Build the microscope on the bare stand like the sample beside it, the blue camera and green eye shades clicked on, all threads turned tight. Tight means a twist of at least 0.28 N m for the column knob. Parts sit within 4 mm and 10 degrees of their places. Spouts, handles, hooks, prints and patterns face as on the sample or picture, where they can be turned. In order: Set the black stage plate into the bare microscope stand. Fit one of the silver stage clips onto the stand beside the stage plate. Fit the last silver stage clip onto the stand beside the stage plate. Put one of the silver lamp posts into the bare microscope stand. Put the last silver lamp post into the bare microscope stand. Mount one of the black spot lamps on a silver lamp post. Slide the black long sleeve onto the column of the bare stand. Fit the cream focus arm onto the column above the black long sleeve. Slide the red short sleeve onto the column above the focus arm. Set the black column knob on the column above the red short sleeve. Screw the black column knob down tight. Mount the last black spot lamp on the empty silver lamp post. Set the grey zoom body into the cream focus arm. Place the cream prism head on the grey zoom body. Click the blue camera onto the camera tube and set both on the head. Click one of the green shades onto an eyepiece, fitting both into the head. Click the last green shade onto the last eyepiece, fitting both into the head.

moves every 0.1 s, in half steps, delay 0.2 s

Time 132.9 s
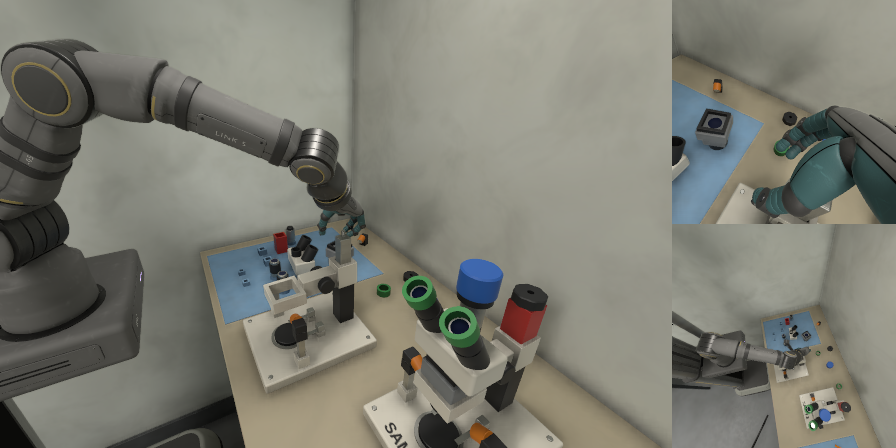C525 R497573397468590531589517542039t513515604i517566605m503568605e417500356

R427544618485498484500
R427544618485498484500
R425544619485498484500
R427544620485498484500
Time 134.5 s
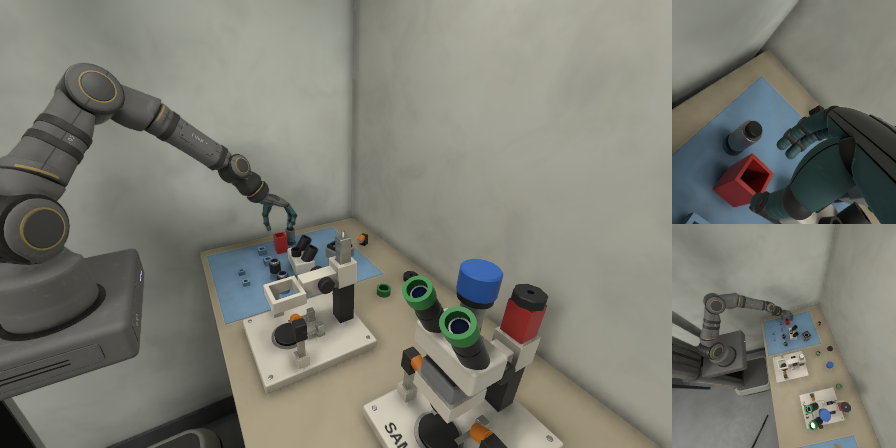C525 R457604461500600500591500542048t512509604i517570605m503570605e387510407

hold
R501500498
hold
hold
hold
R504500498
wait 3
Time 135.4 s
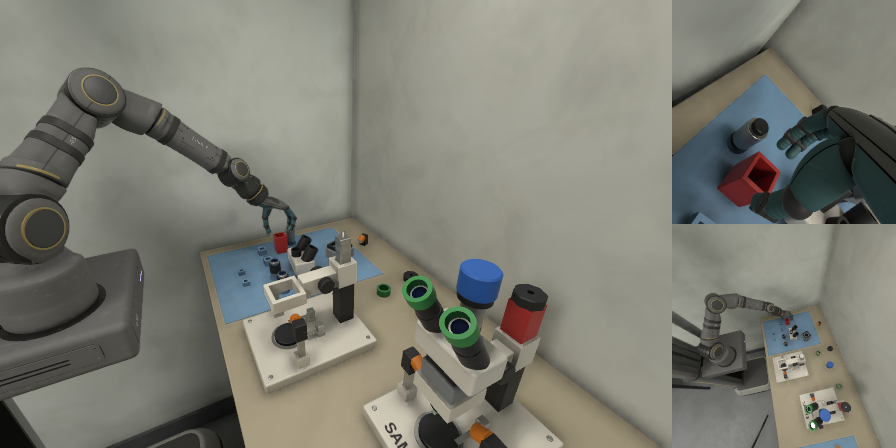C525 R457605462500600500591500542048t512509604i517570605m503570605e388510407

hold
R503510500
R503522500
R503534500
R503536500
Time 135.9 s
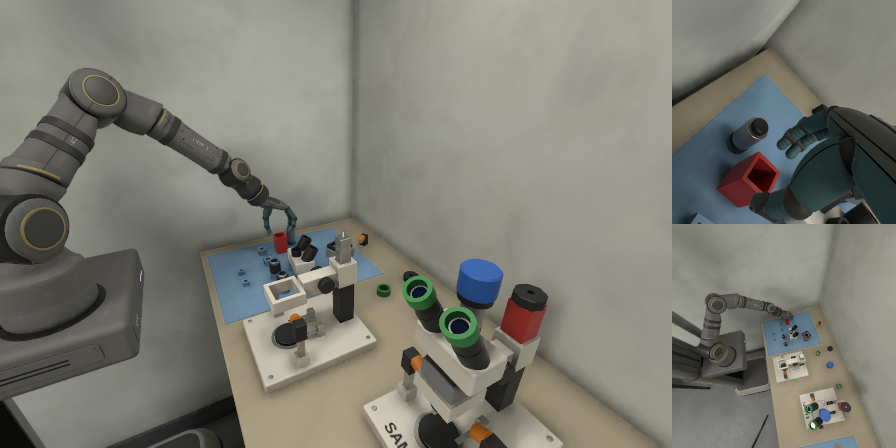C525 R457606462500600500591500542048t512509604i517570605m503570605e388511408

R501536498
R501530498
R501522498
hold
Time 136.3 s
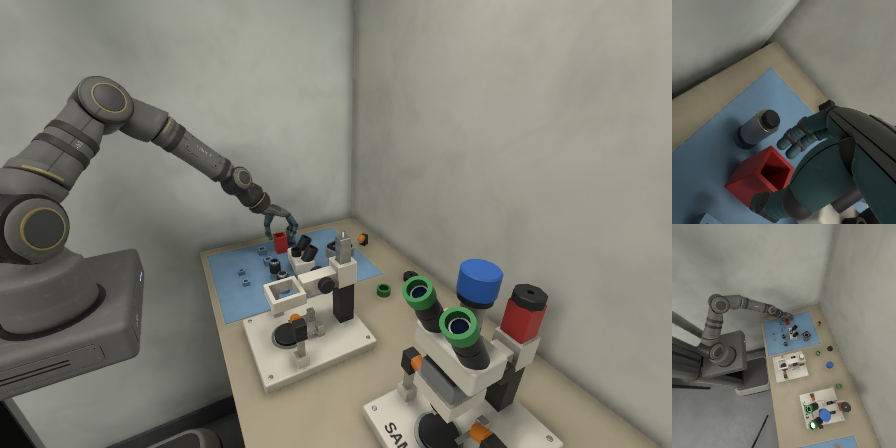C525 R457613462500600499591500542048t512509604i517570605m503570605e389514410

hold
Rt500503500i500498500m500497500
Rt500509500i500492500m500492500
Rt500512500i500488500m500488500
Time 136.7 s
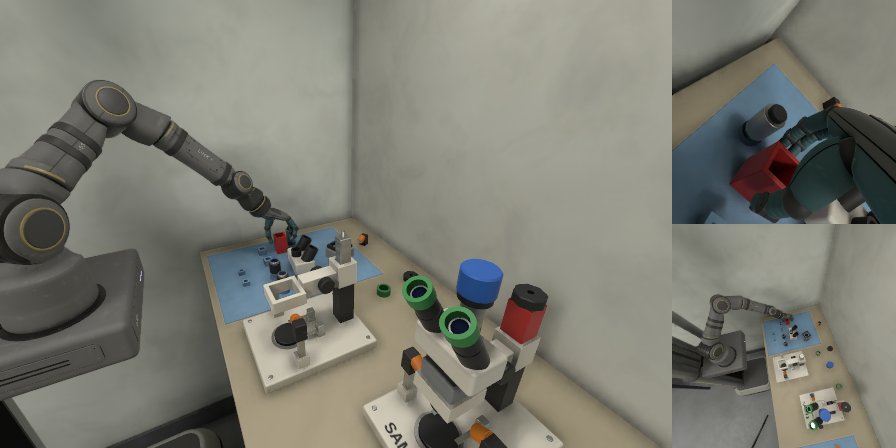C525 R458614462500600500591500542047t512510604i517570605m503569605e389515411

Rt500511500i500488500m500488500
Rt501499500i500499500m500501500
Rt501506499i500498499m500501499
Rt501515496i500494497m500499498
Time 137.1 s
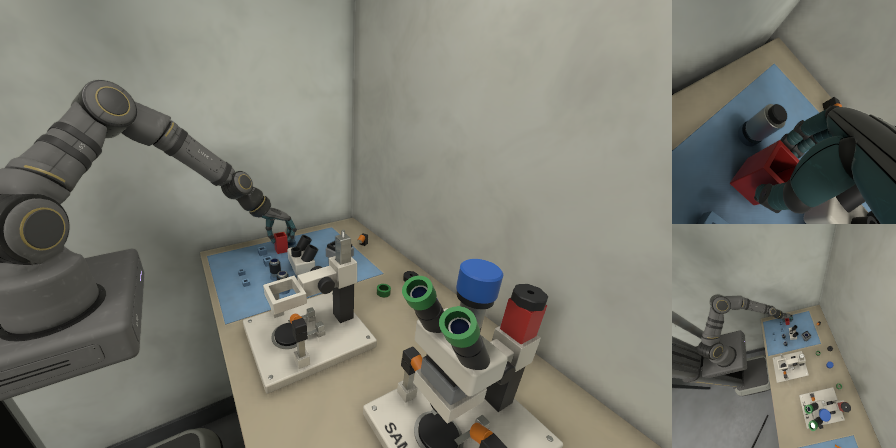C525 R458614462500600500591500542032t513516605i517561606m503561606e389515411

Rt501519495i500490497m500495498
hold
Rt501518495i500486497m500492498
hold
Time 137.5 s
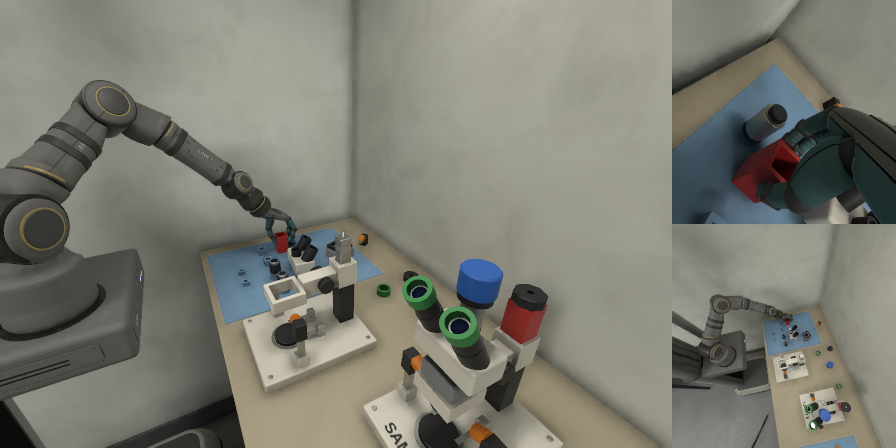C525 R458614462500600500591500542029t513520604i518561605m503561605e389515411

hold
Ri499487497
hold
hold
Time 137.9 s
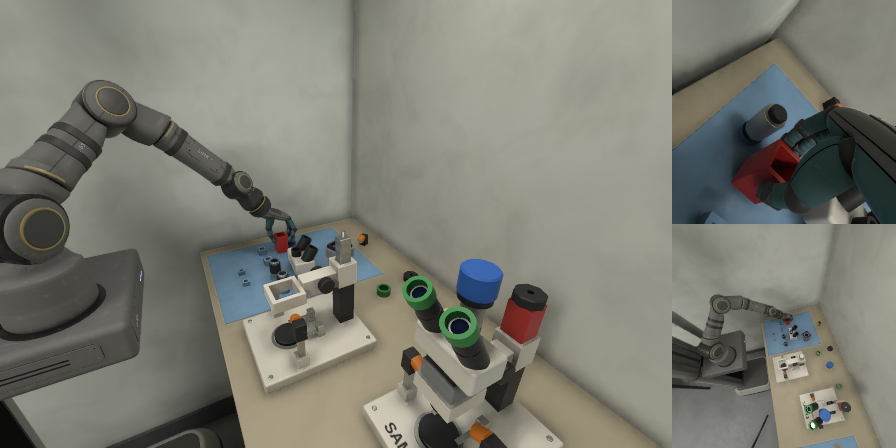C525 R458614462500600500591500542028t512519604i518560605m503560605e389515411

R501482498
R501464498
R501440498
R503426492
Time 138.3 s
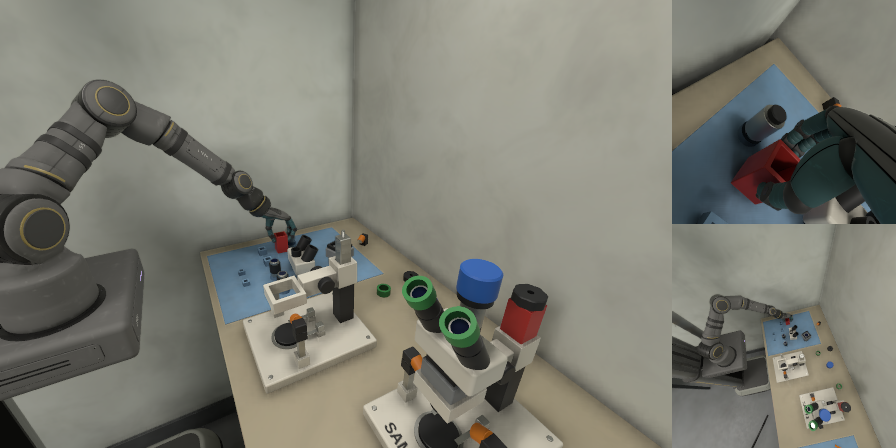C525 R458611462500600500591500542028t512519604i518560605m503560605e389514410

R510414470
R520408440500498500500
R529410412
R534416395
